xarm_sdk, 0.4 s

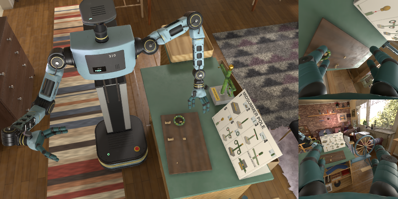R 513 -237 427, 33 94 -7, 93 -34 -11, 112, tips 19 -66 131, 19 66 131, -19 66 131, -19 -66 131. L 283 521 128, 54 -6 -84, 72 54 43, 93, tips 18 55 131, 19 -54 131, -19 -54 131, -19 55 131. Base. Camera 1091 53 1444, -58 11 -81, 21 98 -1
right.set_servo_cartesian([513.2, -237.2, 427.1, -124.5, -82.5, 14.8])
right.set_gripper_position(850)
right.move_thumb(18.6, -65.8, 131.2)
right.move_index(18.6, 65.7, 131.2)
right.move_middle(-18.6, 65.7, 131.2)
right.move_ring(-18.6, -65.7, 131.2)
left.set_servo_cartesian([282.7, 520.5, 128.2, 152.9, 19.4, 117.0])
left.set_gripper_position(705)
left.move_thumb(18.2, 54.7, 130.8)
left.move_index(18.6, -54.1, 131.3)
left.move_middle(-18.6, -54.2, 131.3)
left.move_ring(-18.6, 54.5, 131.2)
base.move(0.0, 0.0, 0.0)

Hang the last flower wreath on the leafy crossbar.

right.set_servo_cartesian([513.6, -236.5, 426.9, -124.6, -82.5, 14.9])
left.set_servo_cartesian([273.5, 426.8, 88.2, 175.6, 44.9, 124.9])
left.move_thumb(18.3, 54.8, 130.8)
left.move_index(18.6, -53.8, 131.3)
left.move_middle(-18.6, -54.4, 131.3)
left.move_ring(-18.6, 54.3, 131.1)
